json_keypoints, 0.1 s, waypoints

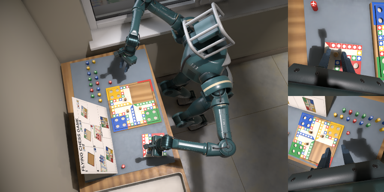R 492 -113 213, 38 18 -91, 44 -90 0, 32. L 493 368 61, 40 -17 -90, -37 -93 1, 32. Base. Camera 592 671 1576, -11 -38 -92, -95 31 -2
{"right": {"points": [446.2, -135.2, 321.7, 480.4, -90.0, 212.7, 503.1, -136.6, 212.9]}, "left": {"points": [444.5, 388.3, 169.0, 482.9, 343.6, 61.3, 502.2, 391.8, 60.7]}, "base": [0.0, 0.0, 0.000]}

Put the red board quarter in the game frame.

{"right": {"points": [446.4, -135.2, 321.7, 479.6, -89.6, 212.7, 502.8, -135.9, 212.7]}, "left": {"points": [443.5, 385.9, 160.5, 481.3, 341.6, 52.4, 501.0, 389.7, 52.1]}, "base": [-0.2, 0.0, -0.001]}
